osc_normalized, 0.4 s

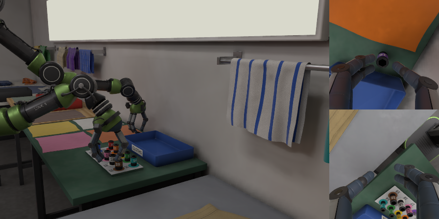R 388 -372 133, 0 0 -100, -77 64 0, 38, tips 0 -28 145, 12 27 146, -12 27 146. L 744 109 54, 0 0 -100, 97 23 0, 32, tips 0 25 145, 12 -25 146, -12 -25 146. Base. Camera 41 -1241 487, 53 82 -21, 84 -54 0

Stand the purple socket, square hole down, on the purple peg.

[0.000, 0.000, 0.000, 0.000, 0.000, 0.000, 0.39, 0.000, 0.000, 0.000, 0.000, 0.000, 0.000, 0.000, 0.000, 0.000, 0.002, 0.000, -0.111, 0.000, 0.000, 0.000, 0.43, 0.000, 0.000, 0.000, 0.000, 0.000, 0.000, 0.000, 0.000, 0.000, 0.000, 0.000, 0.000]
